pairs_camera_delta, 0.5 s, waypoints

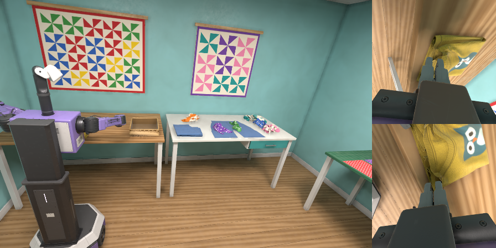R -962 104 1617, -37 49 79, 8 -83 55, 7. L -1082 100 1599, 6 50 86, -21 -84 50, 8. Base. Camera 881, 9 -91 -39

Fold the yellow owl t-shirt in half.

R: position x=-8 y=-41 z=+59 rotation rx=-10.1 ry=-2.6 rz=-5.3 grip=-7 | L: position x=-8 y=-40 z=+55 rotation rx=-11.2 ry=+0.4 rz=+0.6 grip=-8 | base forward=+0 left=+0 turn_left=+0.0
